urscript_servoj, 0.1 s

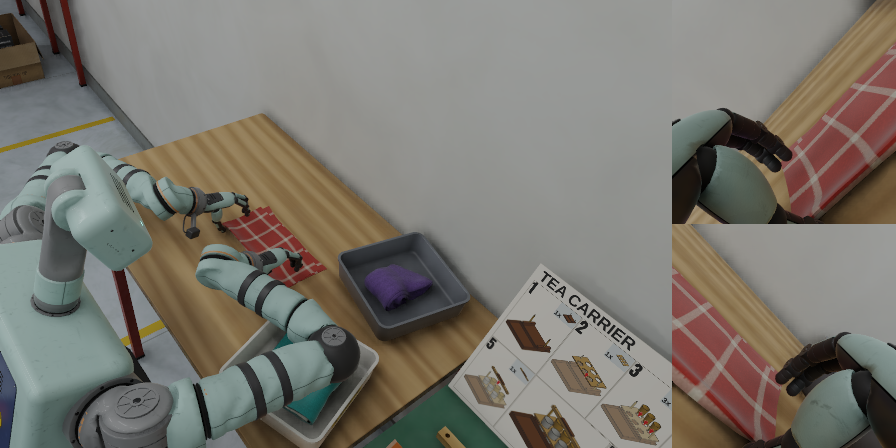R joints 103 38 -78 120 74 -126 147, 551 2 846, 37 -1 -93, 93 -3 37, 52, tips 12 6 104, 18 71 105, 3 71 105. L joints 62 74 -40 137 56 -94 103, 558 205 846, 37 -1 -93, -93 3 -37, 53, tips 12 -5 105, 17 -70 105, 3 -71 105. Torso joints 99. Base. Camera 48 -653 1784, 51 52 -68, 77 -63 10
servoj([1.8052, 0.6689, -1.3580, 2.0968, 1.2951, -2.2021, 2.5664]) # right
rq_move(91) # right
set_thumb([0.012, 0.006, 0.104]) # right
set_index([0.018, 0.071, 0.105]) # right
set_middle([0.003, 0.071, 0.105]) # right
servoj([1.0799, 1.2832, -0.6923, 2.3842, 0.9718, -1.6450, 1.7938]) # left
rq_move(88) # left
set_thumb([0.012, -0.005, 0.105]) # left
set_index([0.017, -0.070, 0.105]) # left
set_middle([0.003, -0.071, 0.105]) # left
set_torso([0.099])
set_base([0.000, 0.000, 0.0000])

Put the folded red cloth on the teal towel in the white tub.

servoj([1.8357, 0.6811, -1.3325, 2.1025, 1.3443, -2.2167, 2.5609]) # right
rq_move(92) # right
set_thumb([0.012, 0.007, 0.104]) # right
servoj([1.1168, 1.2883, -0.6775, 2.3740, 1.0241, -1.6596, 1.7843]) # left
set_thumb([0.012, -0.006, 0.105]) # left
set_index([0.018, -0.070, 0.106]) # left
